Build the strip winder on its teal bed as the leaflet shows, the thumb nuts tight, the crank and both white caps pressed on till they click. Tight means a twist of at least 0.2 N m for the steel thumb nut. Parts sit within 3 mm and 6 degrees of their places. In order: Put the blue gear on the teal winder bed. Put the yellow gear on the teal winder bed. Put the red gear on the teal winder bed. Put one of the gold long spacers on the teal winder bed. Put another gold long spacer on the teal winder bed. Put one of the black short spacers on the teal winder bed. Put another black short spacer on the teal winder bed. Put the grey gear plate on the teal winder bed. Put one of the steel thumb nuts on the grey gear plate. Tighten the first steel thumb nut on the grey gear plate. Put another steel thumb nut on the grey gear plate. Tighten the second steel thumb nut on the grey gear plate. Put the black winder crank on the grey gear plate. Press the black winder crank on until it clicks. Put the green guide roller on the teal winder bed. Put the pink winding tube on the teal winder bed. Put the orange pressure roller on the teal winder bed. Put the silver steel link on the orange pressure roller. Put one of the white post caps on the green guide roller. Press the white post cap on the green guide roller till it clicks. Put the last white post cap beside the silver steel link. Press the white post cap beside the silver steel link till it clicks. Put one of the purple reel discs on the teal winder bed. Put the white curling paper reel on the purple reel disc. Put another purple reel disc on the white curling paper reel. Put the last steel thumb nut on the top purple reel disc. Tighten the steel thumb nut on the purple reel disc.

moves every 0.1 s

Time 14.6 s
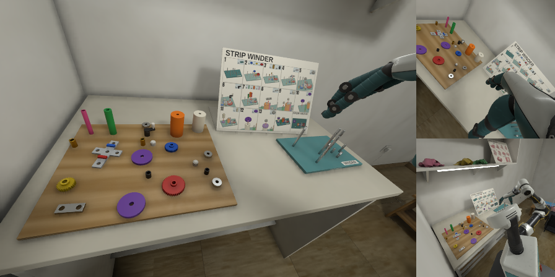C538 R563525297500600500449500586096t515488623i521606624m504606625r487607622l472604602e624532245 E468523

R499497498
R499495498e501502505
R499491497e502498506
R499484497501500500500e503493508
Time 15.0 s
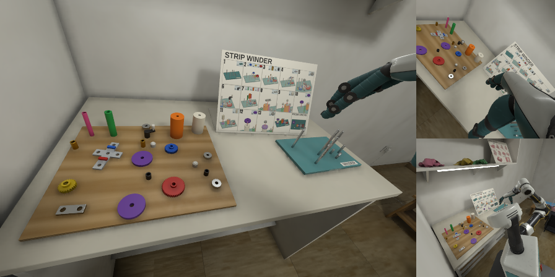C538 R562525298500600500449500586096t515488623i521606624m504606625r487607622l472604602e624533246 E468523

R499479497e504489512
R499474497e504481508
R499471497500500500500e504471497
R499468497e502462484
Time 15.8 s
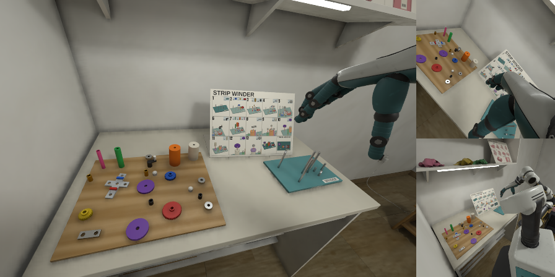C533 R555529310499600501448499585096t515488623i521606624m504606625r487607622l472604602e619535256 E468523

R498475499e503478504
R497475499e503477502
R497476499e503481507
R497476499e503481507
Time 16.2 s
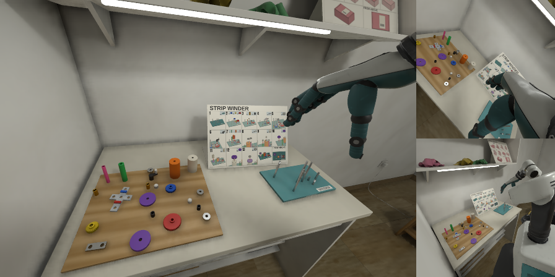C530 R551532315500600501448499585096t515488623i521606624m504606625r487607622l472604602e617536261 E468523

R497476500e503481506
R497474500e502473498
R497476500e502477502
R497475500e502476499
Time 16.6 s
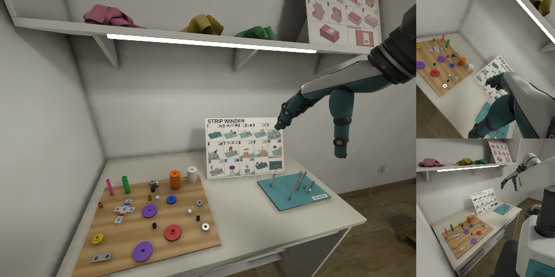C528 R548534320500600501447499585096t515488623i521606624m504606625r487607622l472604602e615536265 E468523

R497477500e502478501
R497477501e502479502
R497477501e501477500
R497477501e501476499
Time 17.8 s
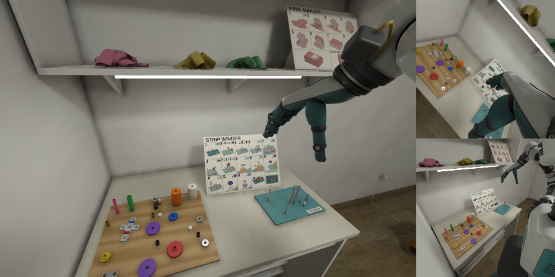C526 R544538326500600500447500585096t515488623i521606624m504606625r487607622l472604602e613539275 E468523

R498497501
hold
E512510
E538531
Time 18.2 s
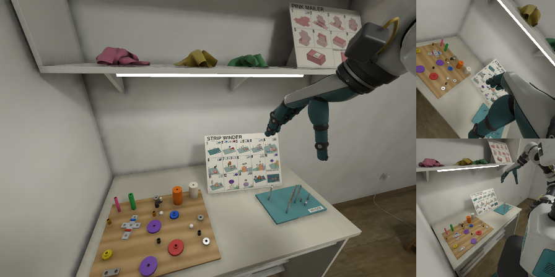C527 R546537325500600500449500586096t515488623i521606624m504606625r487607622l472604602e613538273 E469524

E567556
E586572
E582569
E558549
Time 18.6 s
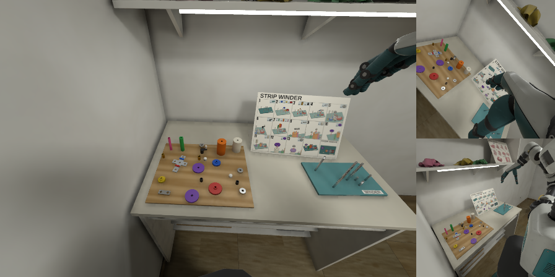C543 R575531307500600500479500598096t515488623i521606624m504606625r487607622l472604602e622532236 E488540

hold
hold
hold
hold
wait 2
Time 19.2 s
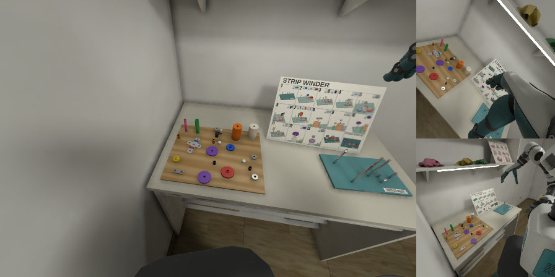C546 R580530303500600500486500599096t515488623i521606624m504606625r487607622l472604602e622531228 E492543

hold
Ri499500500m500495500r500499500
Ri497500500m500471496r500482501l500495503
Ri495500500m501446477r501452490l503467506
Ri495500500m502447460r502437461l507440489
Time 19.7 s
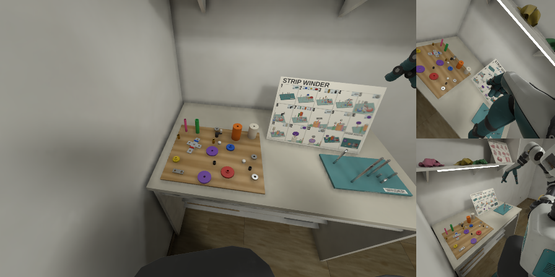C546 R580530303500600500486500599081t515488623i517605624m505563613r488571618l474583609e622531228 E492543

Rm502468455r502456449l507442460
Rr501482461l502470454
Rr501498480l500494469
Rl501502489
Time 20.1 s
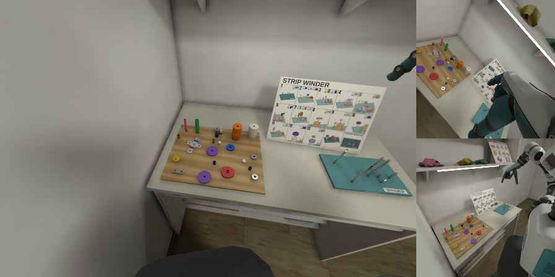C546 R580530303500600500486500599072t515488623i515605624m506543575r490540569l478539562e622531228 E492543

Rm500500499r500500495l501501496
Rr500500498l501500498
Rl500500499
hold
R497497502
R497496505501501501500
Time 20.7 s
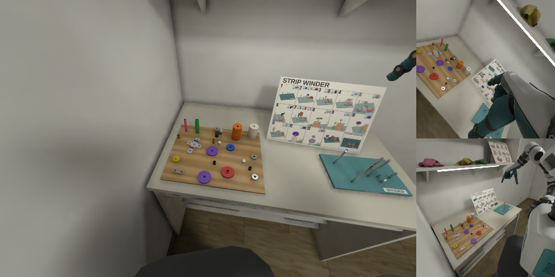C546 R580530303500600500486500599072t515488623i515605624m506544575r490540566l479539559e622531228 E492543

R497495509502503502500
R497494515504504503500
R497493520505505503500
R497492524506505503500
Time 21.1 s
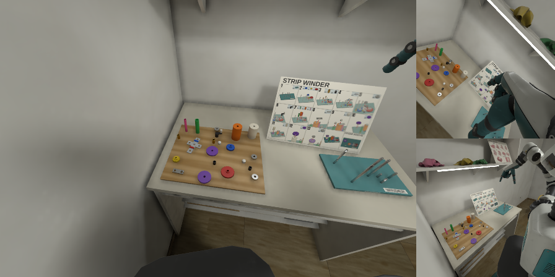C546 R580529308497600505491495599072t515488623i515605624m506544575r490540566l479539559e622530229 E492543

R497491528508506503500
R497490532510507504500
R497489537511507505500
R497488539512506505500
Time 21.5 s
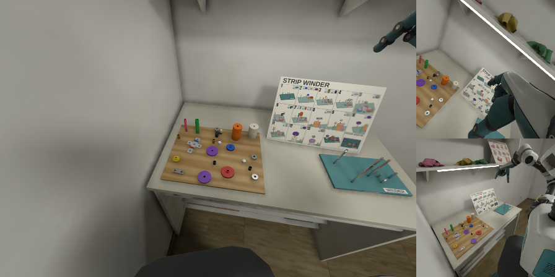C546 R579526321492598518501482598072t515488623i515605624m506544575r490540566l479539559e620525230 E492543

R495488541513506505500
R493488543514505505500
R491489543515502504500
R488490542515500503500
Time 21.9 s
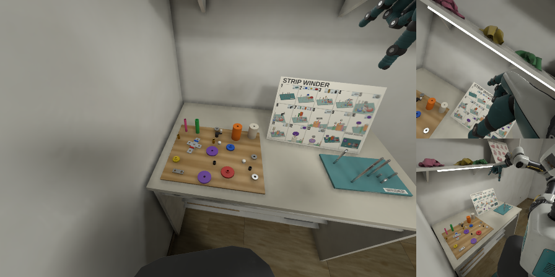C546 R578522339487592536508465593072t515488623i515605624m506544575r490540566l479539559e618519233 E492543

R484492542515497503500
R479495539514495503500
R474500535513492503500
R469506531511488502500
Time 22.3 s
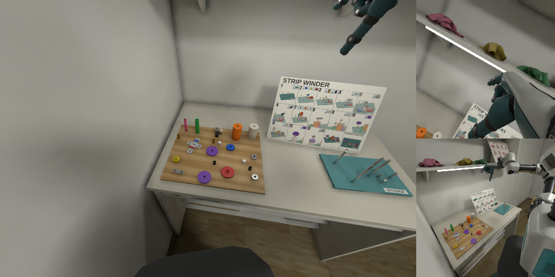C546 R570521356481583552504448585072t515488623i515605624m506543575r490540566l479539559e616513240 E492543

R465513526508486502500
R462519522505485502500
R463525517502485503500
R467532514498488503500
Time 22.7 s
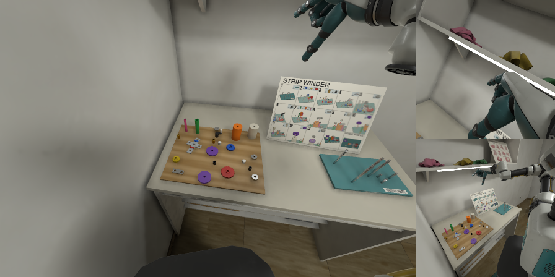C546 R555528365468579552488442581072t515488623i515605624m506543575r490540566l479539559e612510250 E492543

R472537511494491503500
R476541509490493502500
R479544506488494501500
R481546502487495501500
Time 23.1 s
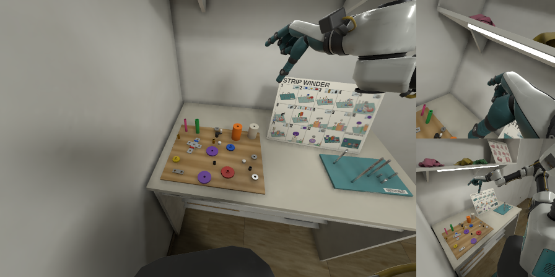C546 R545546368461584537480453586072t515488623i515605624m506544575r490540566l479539559e608507260 E492543

R482548499486495500500
R484549495485495499500
R486547492486496498500
R488546490486497498500e491504522
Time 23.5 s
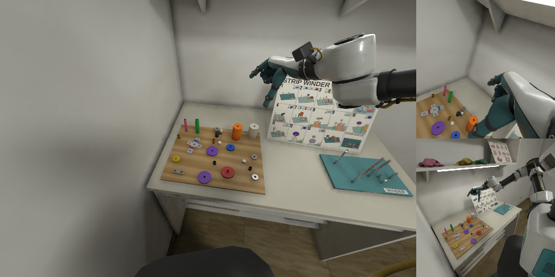C546 R539567366460590517474471592072t515488623i515605624m506544575r490540566l479539559e603506270 E492543

R491542489486497497500
R494539488487498497500
R495533488488498497500
R496528488490499497500
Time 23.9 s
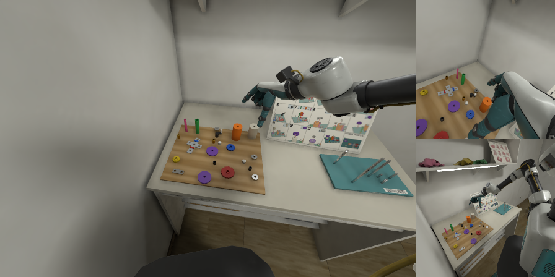C546 R536584360463593498470490595072t515488623i515605624m506544575r490540566l479539559e599507277 E492543

R498521491492499497500
R499515492494499498500
R499509495
R499503497499500499500
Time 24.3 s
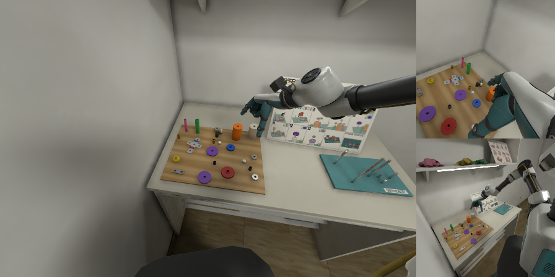C546 R536592357466593489469500595072t515488623i515605624m506544575r490540566l479539559e598508281 E492543

hold
hold
hold
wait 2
R498497499
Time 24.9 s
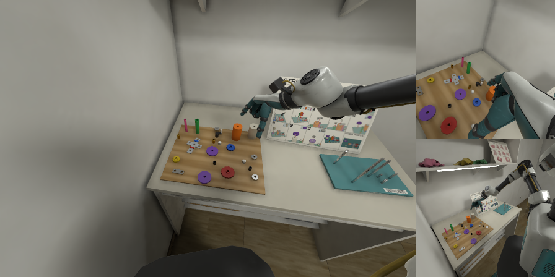C546 R536592357466593489469500595072t515488623i515605624m506543575r490540566l479539559e598508281 E492543

R498497498
hold
R499498499
hold
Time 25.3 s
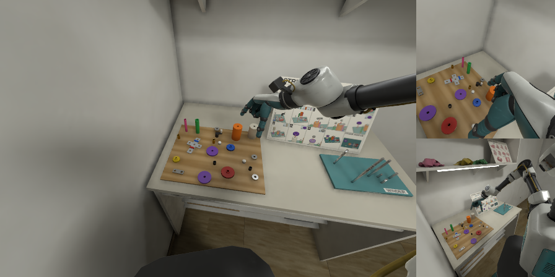C546 R536592357466593489469500595072t515488623i515605624m506543575r490540566l479539559e597508281 E492543

R499498499
hold
hold
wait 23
R500497500501500501500
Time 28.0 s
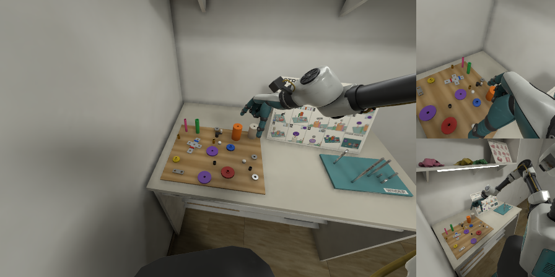C546 R536592357466593489469500595072t515488623i515605624m506543575r490540566l479539559e597508281 E492543

R501496501503500501500
R503494502504501501500
R504493502506501502500
R505491503507501502500
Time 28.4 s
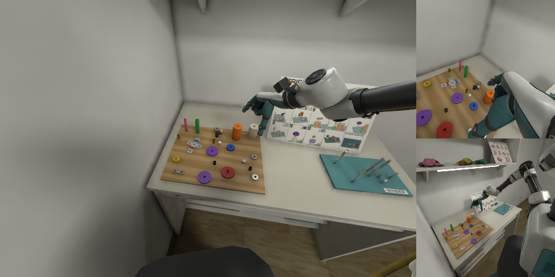C546 R538590358463593496470493595072t515488623i515605624m506544575r490540566l479539559e601510279 E492543

R506491504508501502500
R508489505510502502500
R509488505511503503500
R510487505512503503500
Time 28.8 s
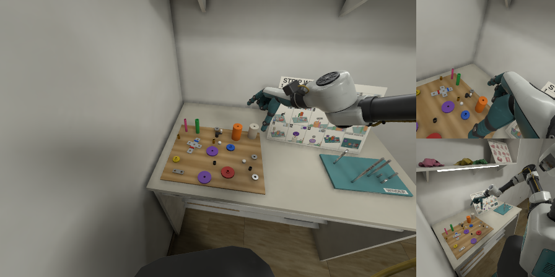C546 R541586361460591510474478594072t515488623i515605624m506544575r490540566l479539559e607515274 E492543

R511487505512503502500
R512486506513504502500
R513486505513505502500
R514486505514506502500e521537481
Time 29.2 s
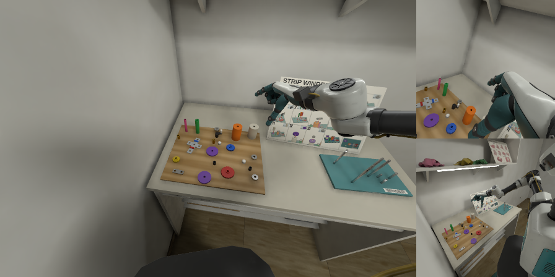C546 R547580365459586529480460590072t515488623i515605624m506544575r490540566l479539559e615526268 E492543

R515486504514507502500e519542481
R515488503513508502500
R515487502513509501500
R514489501512509501500
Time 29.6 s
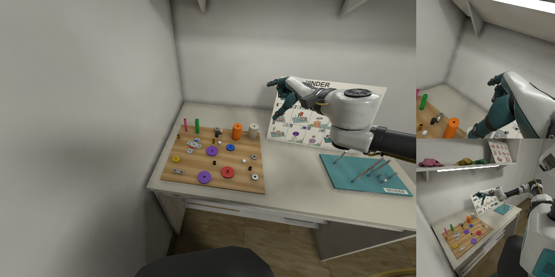C546 R554575367462578550492444582072t515488623i515605624m506544575r490540566l479539559e622542260 E492543

R513490500511509501500
R512491499510510500500
R512493498508510500500
R510494497507510500500
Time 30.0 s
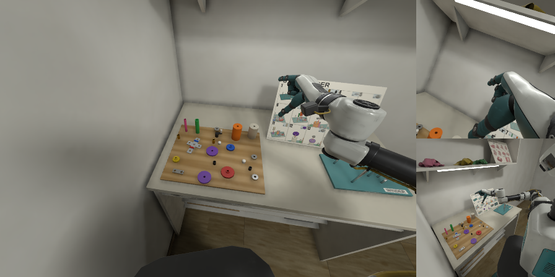C546 R560571367469570564503433574072t515488623i515605624m506543575r490540566l479539559e623562256 E492543

R508496497506510501500e490553495
R506497496505509500500e487551498
R503499495503508500500e482552500
R500499494501508500500e479549502
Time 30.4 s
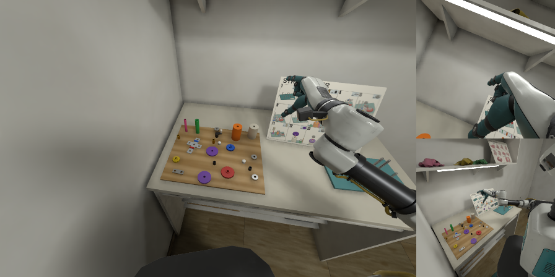C546 R564571366478566571512429570072t515488623i515605624m506544575r490540566l479539559e618584254 E492543

R498501494500507500500
R496502494499506500500
R494504494498504501500
R492508494495503502500
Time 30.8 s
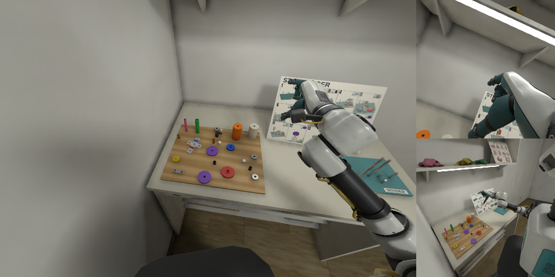C546 R563573363482568571518431570072t515488623i515605624m506543575r490540566l479539559e607602257 E492543

R489517495490501503500
R486530497484499505500
R485540499479496506500
R487543499477495507500
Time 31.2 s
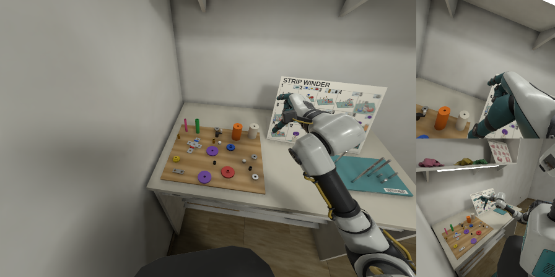C546 R558587361475581552521452585072t515488623i515605624m506544575r490540566l479539559e595614262 E492543

R491540497479495507500
R494534496481496507500
R495530494482497506500
R496526494484497506500
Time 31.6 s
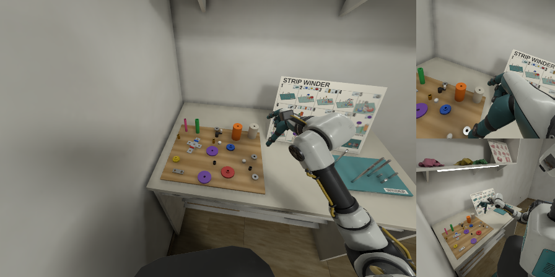C546 R555602358464589527519478596072t515488623i515605624m506544575r490540566l479539559e594613262 E492543

R496522493486498505500
R498518493488499504500
R498514494490499503500
R499511495492499503500
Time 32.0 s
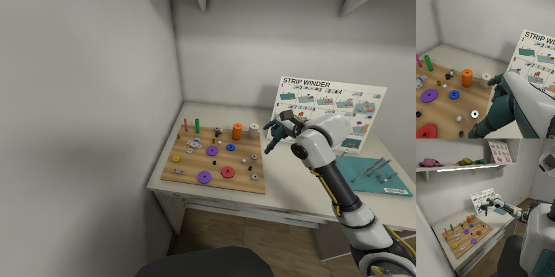C546 R555610355458590512518496598072t515488623i515605624m506544575r490540566l479539559e596612262 E492543

R498507496495499502500
R499504497497500501500
hold
hold
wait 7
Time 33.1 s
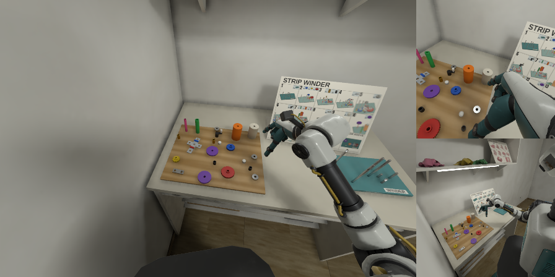C546 R555612354457590508518500598072t515488623i515605624m506544575r490540566l479539559e597611261 E492543

R488502509500498500500t500506502i500488502
R477504519500496499500t500512502i500483502
R469506524500495499500t500511501i500484501
R465507528500494498500t500511500i500489500
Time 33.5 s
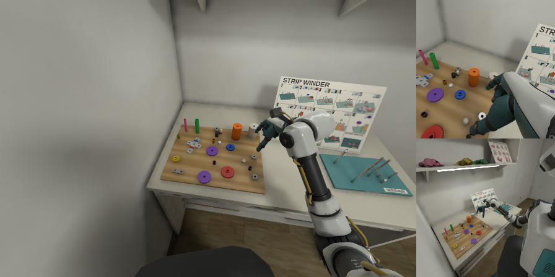C546 R547614360457590506513500599054t515498625i515590626m506544575r490540566l479539559e578621271 E492543

R461509532500494497500t500509499i500489500
R457509535500493497500t500510500i500495500
R456509535500493498500t500511500i500495500
R456509535500493498500t500503500i500496500
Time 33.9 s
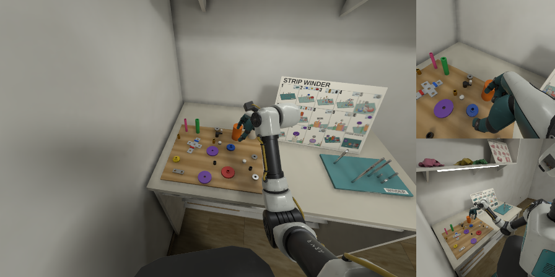C546 R531619375459591501503500600038t515510625i515581626m506544575r490540566l479539559e549622285 E492543

R456509534500493497500t501515499i502482498m500500498r500501498l500500499
R457509535501493497500t500503500i500499500m500500499r500501500l501500500
R457510536501493498500t499500500i500502500
R457510535501494498500t500497500i499508500m500500501r500500501l500500501
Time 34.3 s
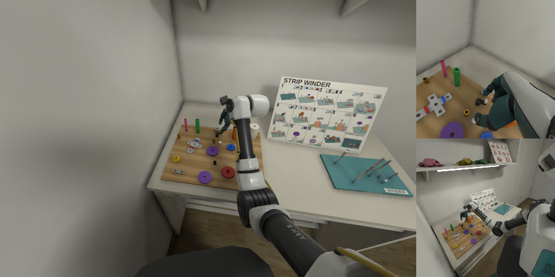C546 R513623389462593496492501600028t515517624i516575625m506543573r490541566l479539559e532613295 E492543

R458509534501494498500t500499500
R471505524502496499500
R489501509
R499499501501500500500
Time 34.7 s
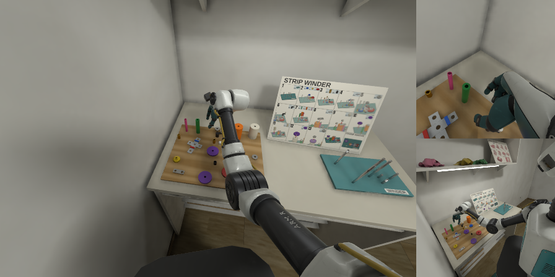C546 R501626399464593494485501599030t515515624i515578625m506543574r490540566l478539560e525603301 E492543

hold
hold
hold
R500499499
hold
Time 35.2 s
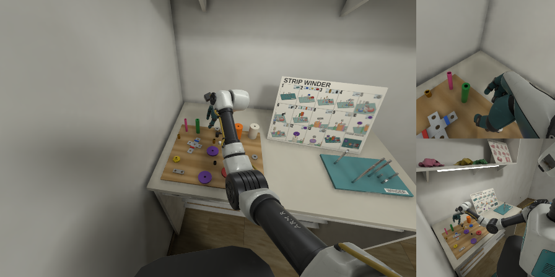C546 R502626399465593494485501599030t515515624i515578625m506543574r490540566l478539560e525603301 E492543

R501499499
hold
hold
hold
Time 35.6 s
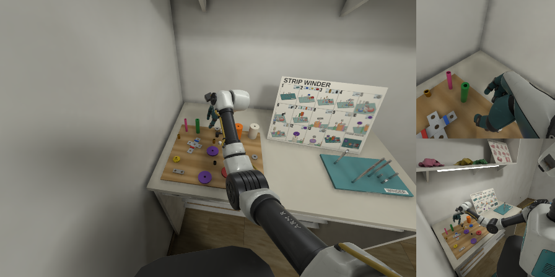C546 R502627399464593494485500599030t515515624i515578625m506543574r490540566l478539560e526604301 E492543

B497500498
B486498489
B471497476
B459496466
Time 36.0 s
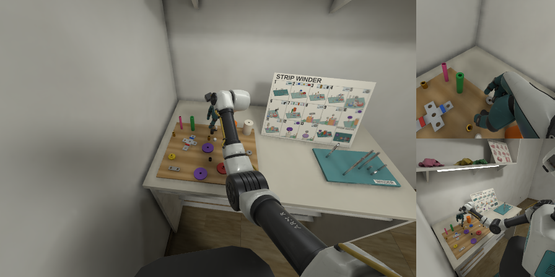C547 R502627397465593494485501599030t515515624i515578625m506543574r490540566l478539560e525604300 E492543

B454496463
B460496468
B473497478
hold
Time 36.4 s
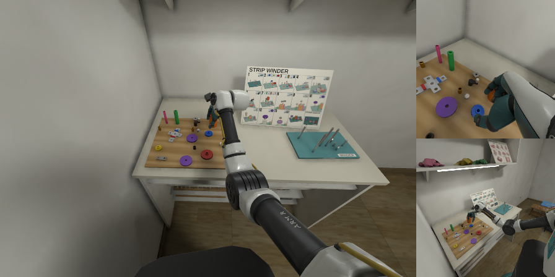C546 R501625401464593495485500599030t515515624i515578625m506543574r490540566l478539560e524604305 E492543

hold
hold
hold
hold
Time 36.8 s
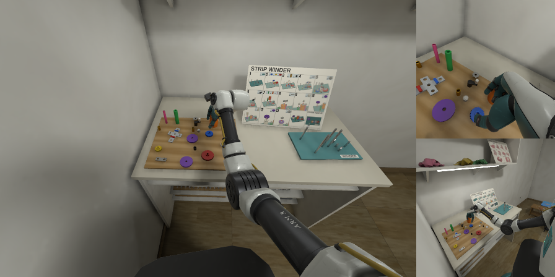C546 R502627399464593494485501599030t515515624i515578625m506543574r490540566l478539560e526603300 E492543

hold
hold
hold
hold
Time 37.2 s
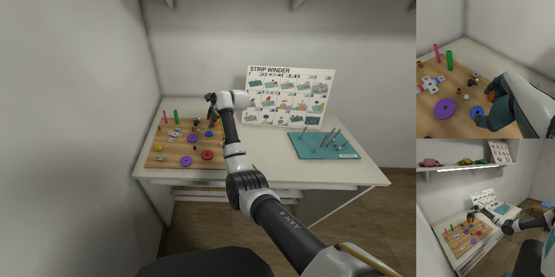C546 R502627399464593494485500599030t515515624i515578625m506543574r490540566l478539560e526604301 E492543

hold
R500514497
R500530495501501500500
R500539495
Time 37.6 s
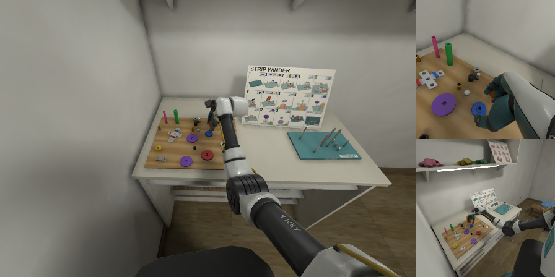C546 R502635398464593495486500599030t515515624i515578625m506543574r490540566l478539560e526606299 E492543

R499533498
R499524499
R499515498
R499506499
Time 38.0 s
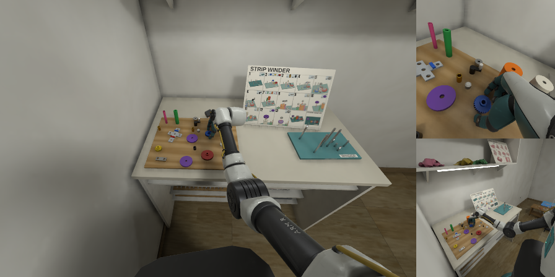C546 R502644399464593495486499599031t516515624i515578625m506543574r490540566l478539560e526608297 E492543

R499503498
hold
Rt499501500
hold
R499501498t498501500
R499499498
